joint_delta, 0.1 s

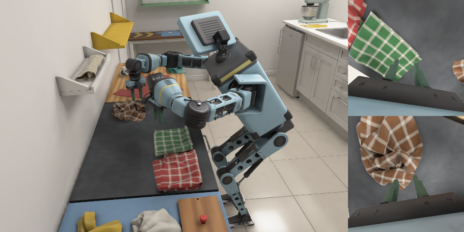R joints 129 12 -85 61 91 -99 109, 632 -91 910, -1 -2 -100, -87 -49 2, 38. L joints 127 43 -79 105 -85 102 -86, 508 204 915, 0 0 -100, 51 -86 0, 38. Torso joints 304. Base. Camera 481 1492 1600, -4 -88 -46, -100 6 -4

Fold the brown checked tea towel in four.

R501480494482500507581500 L503512505518507504511500 T499 B500500500
